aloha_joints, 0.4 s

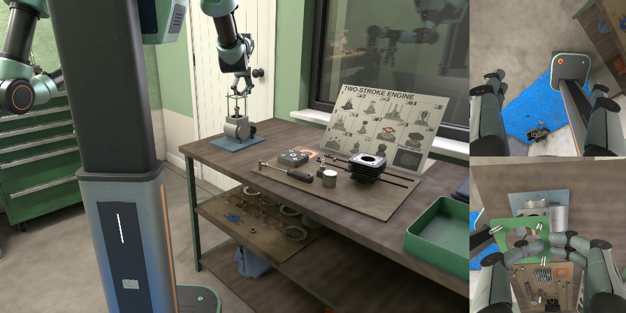R joints 39 5 64 6 -103 40, 635 -274 222, -2 3 -100, 74 -67 -3, 7, tips 0 -15 130, 12 9 131, -12 9 131. L joints -31 11 134 10 -101 98, 275 260 173, 0 0 -100, 0 -100 0, 126, tips 0 75 145, 12 -74 147, -12 -74 147. Torso joints 886. Base. Camera -808 -372 540, 91 9 -40, 9 -100 -2
[-0.547, 0.195, 2.345, 0.170, -1.758, 1.714, 1.00, 0.000, 0.075, 0.145, 0.012, -0.074, 0.147, -0.012, -0.074, 0.147, 0.677, 0.088, 1.122, 0.103, -1.792, 0.703, 0.05, 0.000, -0.015, 0.130, 0.012, 0.009, 0.131, -0.012, 0.009, 0.131, 0.886, 0.000, 0.000, 0.000]

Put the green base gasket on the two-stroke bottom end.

[-0.546, 0.194, 2.345, 0.169, -1.759, 1.712, 1.00, 0.000, 0.075, 0.145, 0.012, -0.074, 0.147, -0.012, -0.074, 0.147, 0.671, 0.084, 1.099, 0.093, -1.756, 0.694, 0.00, 0.000, -0.011, 0.128, 0.012, 0.006, 0.129, -0.012, 0.007, 0.129, 0.886, 0.000, 0.000, 0.000]
